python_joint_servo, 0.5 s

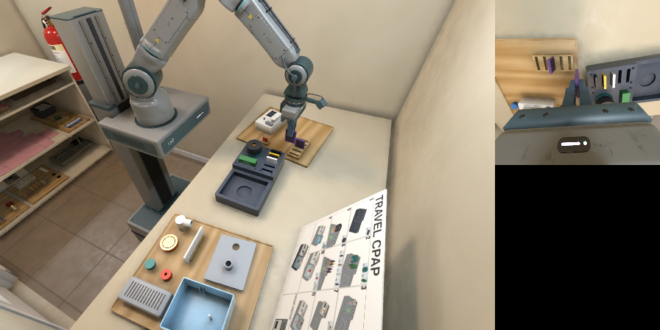R joints -26 38 -18 98 16 46 4, 580 119 144, 0 1 -100, -7 -100 -1, 6. Torso joints 536. Base. Camera 749 -572 679, -32 63 -71, 90 43 -2
arm.servo_j([-0.454, 0.668, -0.322, 1.709, 0.287, 0.811, 0.069])
arm.gripper.move(0.006)
torso.move(0.536)
base.move(0.000, 0.000, 0.000)

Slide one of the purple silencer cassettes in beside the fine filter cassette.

arm.servo_j([-0.265, 0.606, -0.323, 1.886, 0.297, 0.699, -0.241])
arm.gripper.move(0.007)
